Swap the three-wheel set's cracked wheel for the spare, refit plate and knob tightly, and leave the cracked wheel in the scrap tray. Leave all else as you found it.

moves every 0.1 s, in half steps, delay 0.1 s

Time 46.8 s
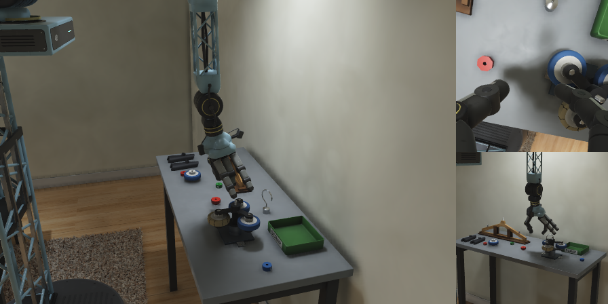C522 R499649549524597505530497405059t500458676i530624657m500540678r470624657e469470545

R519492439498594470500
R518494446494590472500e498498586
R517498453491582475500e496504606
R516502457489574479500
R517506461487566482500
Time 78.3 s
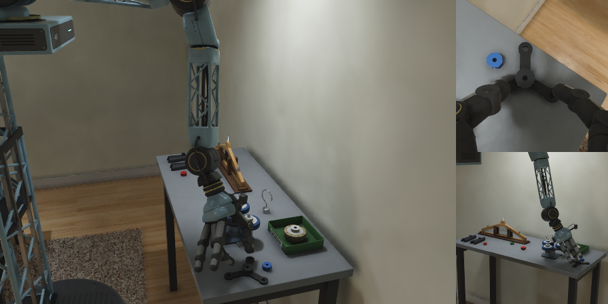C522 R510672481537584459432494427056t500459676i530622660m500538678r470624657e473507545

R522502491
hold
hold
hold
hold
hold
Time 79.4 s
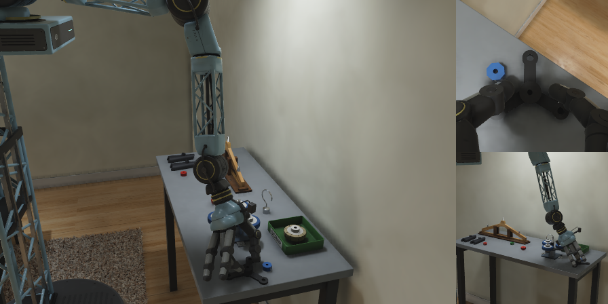C522 R513680479536584459432494427038t500468676i530621660m500529678r470624657e472515544

R501522501500500500500t500509498i500501499m500486496r500496503
R500514500t500502500i500504497m500498500r500501500
Rt500504501m500498501
Rt500502500m500497500r500501500
Rt500511497i500498502m500483494r500494505
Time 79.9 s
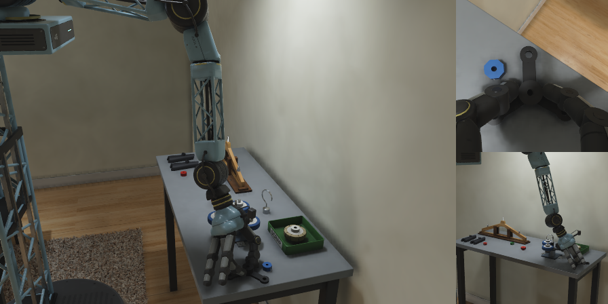C522 R513682480537584460432495427028t500472676i530624658m500523678r470625656e472517544

Rt500519493i500493506m500472488r500492507
Rt500516495m500479492r500490508
R497504497t500513496i500492506m500484494r500493505
R497490500t500511497i500492506m500486495r500495504
R499470501t500510498i500492506m500488496r500498501e506450517
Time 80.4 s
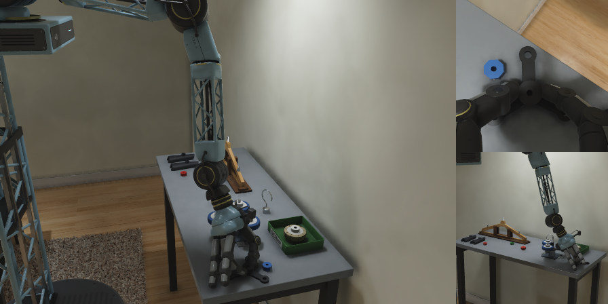C522 R513682479537584460432495427024t500473675i530614666m500520677r470608670e472517544

R499442510499502501500t500507498i500492505m500491497
R496422521t500504499i500493504m500496499r500499500
R496410540500504500500t500503499i500497502m500497499r500497501
R493410554501506499500i500497501m500496499r500497502
R491414568m500494498r500496502
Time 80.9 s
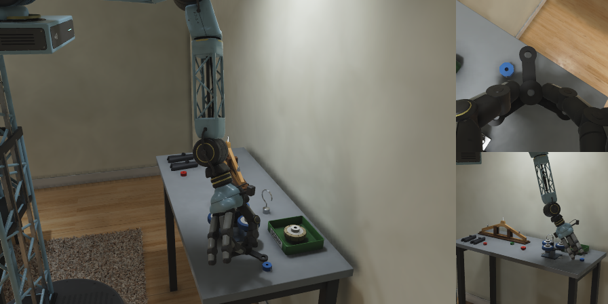C522 R512662487536584459430495429026t500473675i530605671m500522678r470606671e473497552

R488422577500506500500t500504499i500498501m500493498r500495502e489404591
R487430587500506500500t500505499i500494503m500492498r500496502e483418602
R486440594500506500500i500493503m500491497r500494503e476424610
R486450599500506500500r500494503
R483466602t500506499i500496502
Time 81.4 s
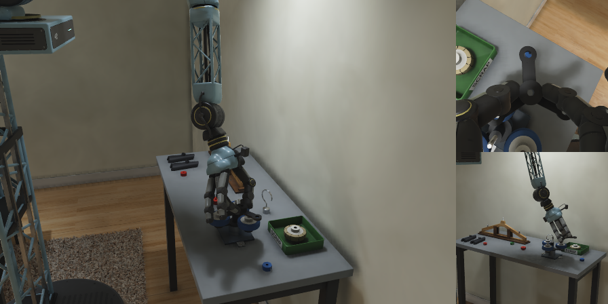C522 R508644509534584458427496432025t500473675i530597675m500521677r470598675e469480575

R486490599500504500500t500505499m500493498r500497501
R487516590500504500500
R492536558t500504499i500501499m500494499r500501499
R497544527i500504498m500495499r500504498e491526536
R499532504t500503499i500507497m500496499r500507497e496514516
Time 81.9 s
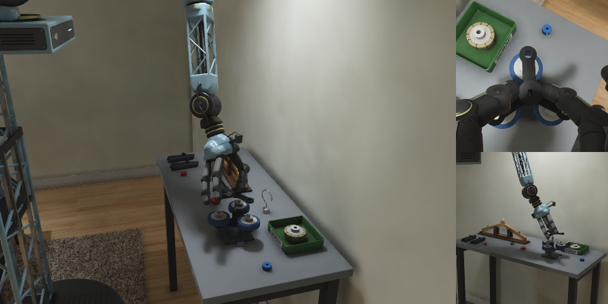C522 R506648527534584457425496434026t500473676i530596675m500522678r470596675e464484595

Ri500509496r500509496e497496506
Rt500502500i500509495m500497499r500509495
Rt500501500i500508495m500498499r500509495
Ri500508495r500508495
R501502501500504503500i500507495r500507495
